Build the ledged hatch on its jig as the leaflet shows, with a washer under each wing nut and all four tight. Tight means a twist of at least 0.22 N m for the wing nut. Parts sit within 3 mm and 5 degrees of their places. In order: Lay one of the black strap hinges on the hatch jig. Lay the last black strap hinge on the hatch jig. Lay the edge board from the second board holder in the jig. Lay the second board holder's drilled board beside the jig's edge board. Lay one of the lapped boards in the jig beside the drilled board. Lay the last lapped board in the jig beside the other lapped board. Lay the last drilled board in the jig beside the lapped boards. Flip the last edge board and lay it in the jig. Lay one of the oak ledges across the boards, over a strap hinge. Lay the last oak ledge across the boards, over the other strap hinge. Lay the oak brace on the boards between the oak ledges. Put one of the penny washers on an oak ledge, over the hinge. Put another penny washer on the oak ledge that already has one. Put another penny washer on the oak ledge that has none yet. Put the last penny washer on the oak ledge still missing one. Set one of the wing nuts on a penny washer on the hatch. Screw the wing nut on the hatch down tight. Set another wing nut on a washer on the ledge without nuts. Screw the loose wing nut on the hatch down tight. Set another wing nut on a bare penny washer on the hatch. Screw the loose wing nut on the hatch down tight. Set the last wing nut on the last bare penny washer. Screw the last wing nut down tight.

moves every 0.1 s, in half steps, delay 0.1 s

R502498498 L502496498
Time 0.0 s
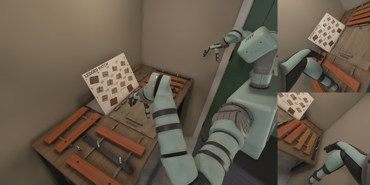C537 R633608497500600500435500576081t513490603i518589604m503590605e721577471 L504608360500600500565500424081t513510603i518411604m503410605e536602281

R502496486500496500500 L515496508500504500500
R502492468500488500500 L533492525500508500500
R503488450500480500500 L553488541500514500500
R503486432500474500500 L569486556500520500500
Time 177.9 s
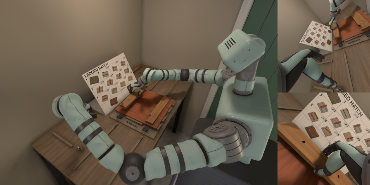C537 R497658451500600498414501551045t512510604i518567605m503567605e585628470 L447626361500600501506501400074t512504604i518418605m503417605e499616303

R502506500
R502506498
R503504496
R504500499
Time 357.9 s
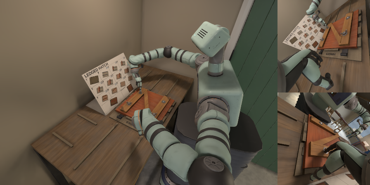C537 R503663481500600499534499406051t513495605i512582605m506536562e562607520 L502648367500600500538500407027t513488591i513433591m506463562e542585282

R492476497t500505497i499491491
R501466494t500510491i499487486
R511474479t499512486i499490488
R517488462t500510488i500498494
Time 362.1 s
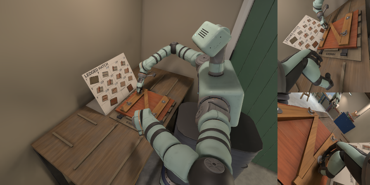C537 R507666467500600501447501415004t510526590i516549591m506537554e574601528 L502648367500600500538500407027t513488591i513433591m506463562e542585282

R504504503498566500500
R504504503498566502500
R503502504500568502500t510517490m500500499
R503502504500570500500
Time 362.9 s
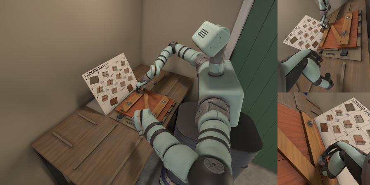C537 R506666467500600500400500500003t506528589i516549592m506538552e571601527 L502648367500600500538500407027t513488591i513433591m506463562e542585282

hold
Rt515517489
hold
R502498500500500500500
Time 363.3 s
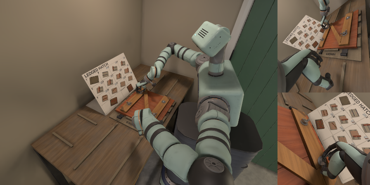C537 R506666467500600500401500510003t505528589i517549592m506538552e569601525 L502648367500600500538500407027t513488591i513433591m506463562e542585282

hold
Rt516518489
hold
R502498500500500500500
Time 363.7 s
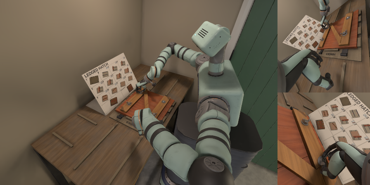C537 R506666467500600500400500508003t506528590i517549592m506538552e569601526 L502648367500600500538500407027t513488591i513433591m506463562e542585282

hold
hold
hold
R504500503500494500500t512514492i501487492
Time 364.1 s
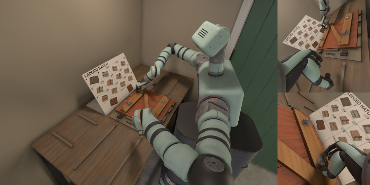C537 R506666467500600500400500507003t506528590i516549592m506538552e569601526 L502648367500600500538500407027t513488591i513433591m506463562e542585282

R505502505500480500500t504504498i500496498
R505502505502472502500t500499500i500501500
R504502503502468500500t498498500i499501500
R504502503500464498500t499497500i500502500
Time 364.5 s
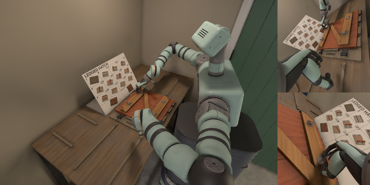C537 R507666467500600500401500490004t507527590i517550591m506538552e572601527 L502648367500600500538500407027t513488591i513433591m506463562e542585282

R504502503500466500500t499499500i500501501
R504500501500480502500t500496500i500505501m500500501
R502500500t503491501i499512501m500500502
Rt505487501i498520500m499499507
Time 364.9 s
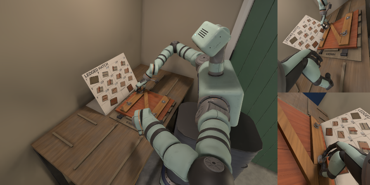C537 R507666467500600500404500471008t506524590i517551591m506538553e575600529 L502648367500600500538500407027t513488591i513433591m506463562e542585282

Rt505489502i497523500m499497508
R498502500t504494500i494523498m499499509
Ri494523497
Rt502500499i494523496m499501507
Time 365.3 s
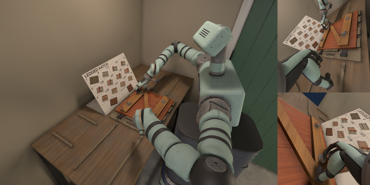C537 R508666468499600500404499471022t511512591i516558592m506536561e576600529 L502648367500600500538500407027t513488591i513433591m506463562e542585282

Ri493521496m499501505
Ri499498501m500501503
R504500497i501489502m500502503
R504494497i501487502
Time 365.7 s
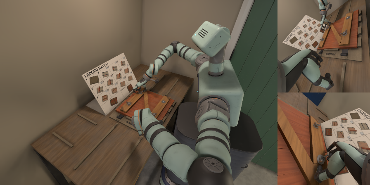C537 R506666468499600500404499471033t513512590i512580589m505535563e575600529 L501648367500600500538500407027t513488591i513433591m506463562e542586282

R503484496i501492501
R500462498
R502446500m500500497
R504462499
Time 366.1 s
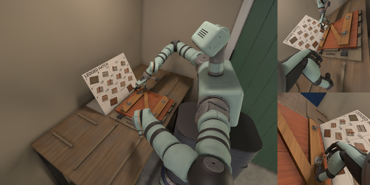C537 R507662467500600500404500471028t513512590i513567591m505537566e576597529 L502648367500600500538500407027t513488591i513433591m506463562e542585282

R502484500m500499497
hold
hold
R510484513500498500500
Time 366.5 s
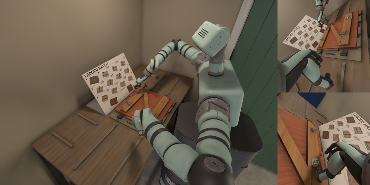C537 R507658467500600500404500471027t513512590i513567591m505537563e576595529 L502648367500600500538500407027t513488591i513433591m506463562e542585282

R520474533
R532490559500496500500
R544512581t500502500i500497500
R549520589500496498500t501504500i501495500
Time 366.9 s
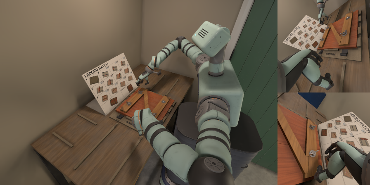C537 R512656477500600500405500469027t513512590i513567591m505536563e585592532 L502648367500600500538500407027t513488591i513433591m506463562e542585282

R546522591500494498500t501504500
R544522591500494500500t501504500i501495500
R542520590500494500500i500497500
R532520595500494500500
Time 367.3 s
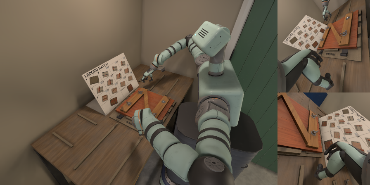C537 R522661497500600500406500465020t514516590i514561591m505536563e603590535 L502648367500600500538500407027t513488591i513433591m506463562e542585282

R515520597t500502500
R489516595502496498500t499499500i500498500
R462512590502494498500t500503499i501495498m500500498e466514501
R439508577t500500499i500499500m500500499e443524504
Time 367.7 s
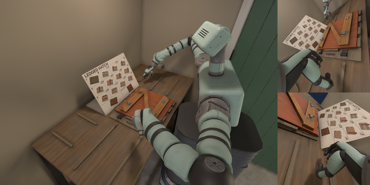C537 R522666519501600500408500462017t514518590i514559591m505536563e609590535 L502648367500600500538500407027t513488591i513433591m506463562e542585282

R423502564t501501500i500502500
R416498555t500500501m500500501
R413496547
R409496544
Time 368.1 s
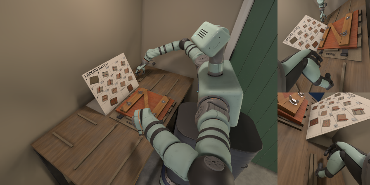C537 R505667533501600499408501461016t514519590i514560591m505536562e595596535 L502648367500600500538500407027t513488591i513433591m506463562e542585282

R414500541
R440512526
R466522514
R487514504
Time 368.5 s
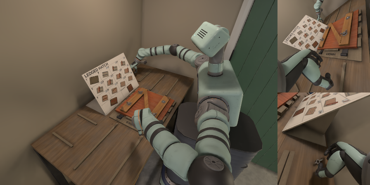C537 R489669541501600499408500461017t514519591i514560591m505536562e577606530 L502648367500600500538500407027t513488591i513433591m506463562e542585282

hold
hold
hold
hold
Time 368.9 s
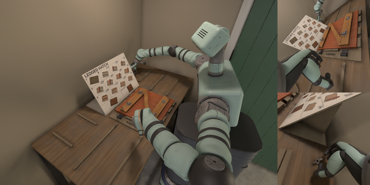C537 R488670542501600500408500461017t514519591i514560591m505536562e574608528 L502648367500600500538500407027t513488591i513433591m506463562e542585282

hold
hold
R501496496
hold
hold
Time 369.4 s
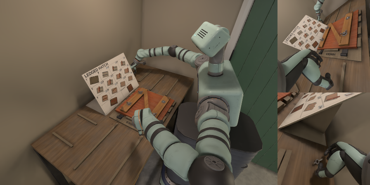C537 R487670541501600500408501461017t514519591i514560591m505536562e574608528 L502648367500600500538500407027t513488591i513433591m506463562e542585282

hold
R502502498500490502500e487524492
R500510500500480502500
R500514500500476500500
R500516498500476500500e463538473
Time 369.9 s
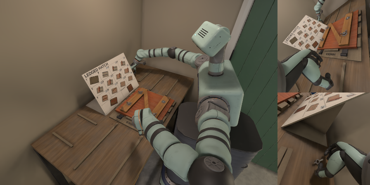C537 R487671541500600500410500456017t514519591i514560591m505536562e572612527 L502648367500600500538500407027t513488591i513433591m506463562e542585282

R502518498500482500500e469536476
R504520499500492500500e477524479
R502518498e482518483
R504516497e486516486
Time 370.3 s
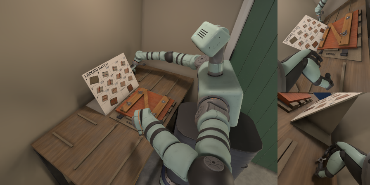C537 R487676542500600499418499443017t514519591i514560591m505536562e567618522 L502648367500600500538500407027t513488591i513433591m506463562e542585282

R504510497e489512490
Re491506493
hold
Rt501503500i500498501
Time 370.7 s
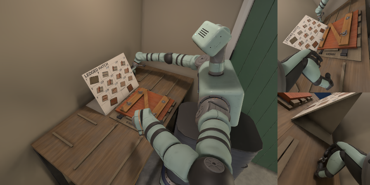C537 R487679541500600499418499443017t514519591i514560591m505537561e566620521 L502648367500600500538500407027t513488591i513433591m506463562e542585282

Rt501509500i501492501
hold
Rt500502499i500498499m500500499
Rt500503498i500497498m500500497
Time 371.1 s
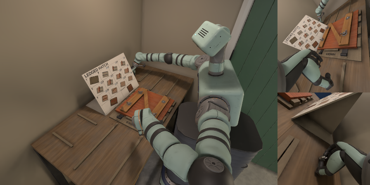C537 R487679541500600499418500443008t515525591i515554592m505536562e566620521 L502648367500600500538500407027t513488591i513433591m506463562e542585282

Rt500504497i500496497
Ri501496498m500500497
Rt501504499i501496499m500500497
hold
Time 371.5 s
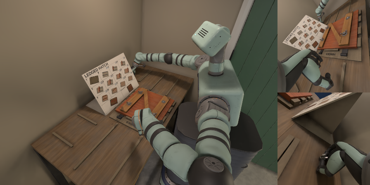C537 R487679541500600499418500443004t515528589i515552590m505536559e566620521 L502648367500600500538500407027t513488591i513433591m506463562e542585282

Rm500500497
Rt500504499i500496499
Ri500495498m500500497
Rt500505498
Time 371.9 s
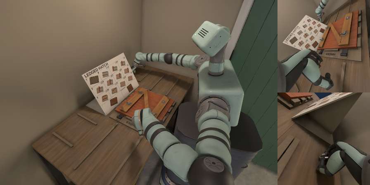C537 R487679541500600500418500443003t515528590i515552591m505537556e566620521 L502648367500600500538500407027t513488591i513433591m506463562e542585282

R504496499i501495498
Rm500501498
R504496499500498500500t500503499i501497499
Rt500501500i500498500m500501500
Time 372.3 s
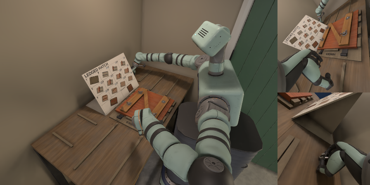C537 R487679541500600500418500443003t515529589i515552591m505537554e566620521 L502648367500600500538500407027t513488591i513433591m506463562e542585282

Rm500500502
Ri500498499
R506482499m500500502
R512458500500498500500
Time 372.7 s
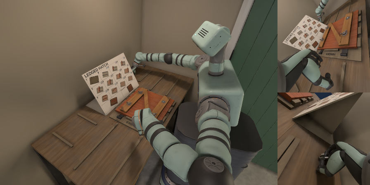C537 R487679541500600500419500442004t515528590i515552591m505537554e565620521 L502648367500600500538500407027t513488591i513433591m506463562e542585282

R532446500500490500500
R562446502500478500500t500503499i501497499
R582454503500468500500
R587466498498464500500t500504499i501496499m500500499
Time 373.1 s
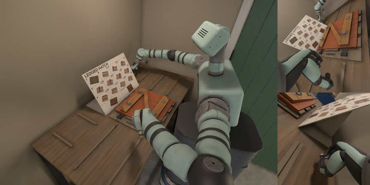C537 R494669542500600500424500435004t515528590i515552591m505538555e575615528 L502648367500600500538500407027t513488591i513433591m506463562e542585282

R577472484496464499500t500505498i500495498
R557474463498464500500m500500498
R535474438498464500500t501506498i501495498
R511474417498466498500
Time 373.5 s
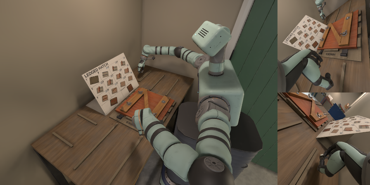C537 R510663538499600501444500417003t514529590i515551591m505538554e588611533 L502648367500600500538500407027t513488591i513433591m506463562e542585282

R497476405498468498500m500500499
R489478400498470500500i501494497
R488480412498474500500
R491484434498480500500
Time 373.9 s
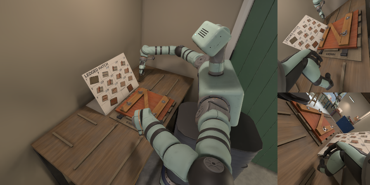C537 R510659519500600501465500406002t515529590i516551591m505538553e588610533 L502648367500600500538500407027t513488591i513433591m506463562e542585282

R493488459498488500500t500504498i500496498
R498494482t500503499i500498500
Rm500500501
Ri500500501m500500502
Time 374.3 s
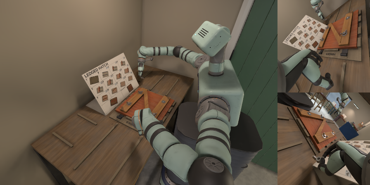C537 R508657509500600500475500403000t515532589i516547589m505538553e584610532 L502648367500600500538500407027t513488591i513433591m506463562e542585282

Rt500501500
Rm500500502
Rt500498501i500501501m500498507
R500498500m500499504
